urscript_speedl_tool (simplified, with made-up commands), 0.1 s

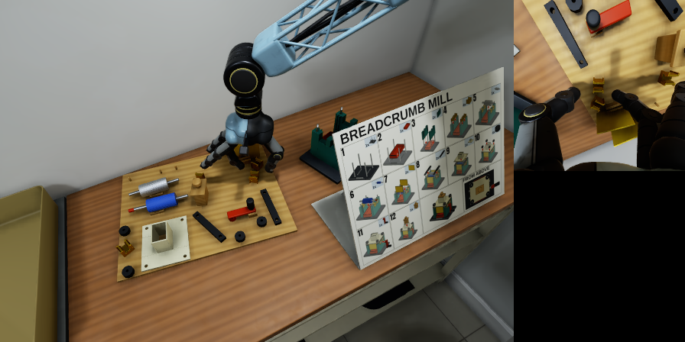R -58 578 547, -4 100 0, -98 -4 17, 56, tips 0 -46 176, 30 124 157, 0 33 178, -30 125 157. Base. Camera 653, -6 74 67, 100 8 0

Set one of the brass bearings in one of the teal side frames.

speedl(in_tool([0.000, -0.007, 0.007, 0.00, 0.00, 0.00]), a=5)
rq_move(186)
set_thumb([0.000, 0.029, 0.000])
set_index([0.000, 0.000, 0.000])
set_middle([0.000, 0.000, 0.000])
set_ring([0.000, 0.000, 0.000])
set_base([0.000, 0.000, 0.00])
